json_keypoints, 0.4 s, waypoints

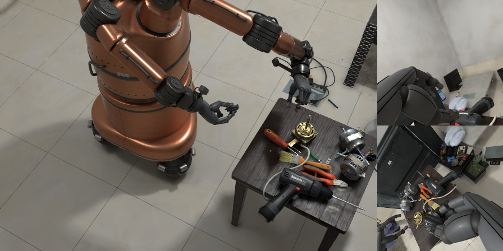R 212 486 318, -85 49 -21, 47 49 -74, 7, tips 13 30 104, 19 50 106, 5 50 105, -9 36 47. L 35 638 217, 75 1 -66, -50 -64 -58, 28, tips 13 -11 104, 13 -68 105, 5 -37 63, -8 -34 56. Camera 1039 821 1460, -50 -30 -81, -48 88 -2
{"right": {"points": [313.3, 427.2, 343.3, 205.5, 479.6, 328.4, 218.2, 492.9, 308.4], "thumb": [12.5, 30.0, 103.9], "index": [19.5, 49.8, 105.6], "middle": [4.6, 49.7, 105.1], "ring": [-8.5, 35.8, 46.8]}, "left": {"points": [-55.1, 635.8, 296.6, 22.6, 622.0, 203.0, 46.8, 653.2, 231.0], "thumb": [12.6, -11.3, 104.3], "index": [13.0, -67.7, 105.4], "middle": [5.3, -36.7, 62.7], "ring": [-8.3, -33.7, 56.0]}}

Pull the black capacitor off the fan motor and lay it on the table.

{"right": {"points": [313.4, 427.1, 343.3, 207.3, 481.2, 325.7, 216.6, 491.0, 311.0], "thumb": [18.5, 71.0, 76.9], "index": [15.0, 21.8, 89.6], "middle": [3.7, 27.3, 90.2]}, "left": {"points": [2.1, 590.5, 354.8, 77.0, 576.0, 259.0, 106.8, 597.0, 291.6], "thumb": [12.7, -10.8, 104.3], "index": [13.0, -68.0, 105.4], "middle": [5.3, -36.7, 63.0], "ring": [-8.3, -33.7, 56.1]}}
